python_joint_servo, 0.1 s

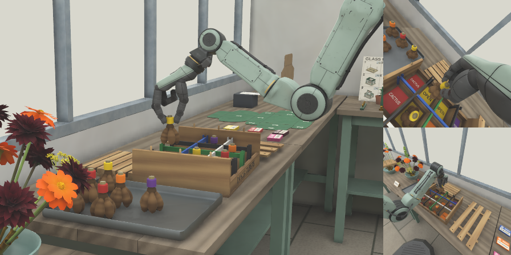R joints 36 17 106 13 -89 -18, 581 -280 179, 0 1 -100, 97 -24 0, 15, tips 20 37 148, 31 73 150, 8 70 149, -13 52 68. Torso joints 715. Base. Camera 776 1284 467, -16 -97 -20, -99 16 1
arm.servo_j([0.624, 0.304, 1.851, 0.230, -1.545, -0.309])
arm.gripper.move(0.015)
arm.move_thumb(0.020, 0.037, 0.148)
arm.move_index(0.031, 0.073, 0.150)
arm.move_middle(0.008, 0.070, 0.149)
arm.move_ring(-0.013, 0.052, 0.068)
torso.move(0.715)
base.move(0.000, 0.000, 0.000)

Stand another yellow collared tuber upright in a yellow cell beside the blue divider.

arm.servo_j([0.621, 0.299, 1.844, 0.228, -1.532, -0.310])
arm.gripper.move(0.001)
arm.move_thumb(0.020, 0.044, 0.147)
arm.move_index(0.030, 0.068, 0.149)
arm.move_middle(0.008, 0.068, 0.148)
arm.move_ring(-0.013, 0.051, 0.067)
